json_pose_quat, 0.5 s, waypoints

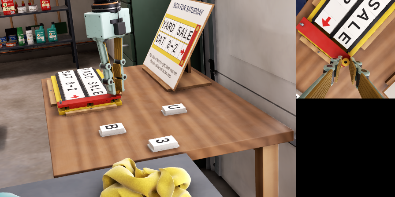R 802 56 59, 0 0 -100, 84 55 0, 24. Camera 587 -1341 456, 21 93 -30, 96 -25 -9
{"arm": {"position": [0.802, 0.056, 0.059], "rotation": [0.000, 0.476, 0.880, 0.001], "gripper": 0.024}}

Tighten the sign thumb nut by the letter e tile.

{"arm": {"rotation": [0.001, 0.785, 0.620, 0.001], "gripper": 0.000}}
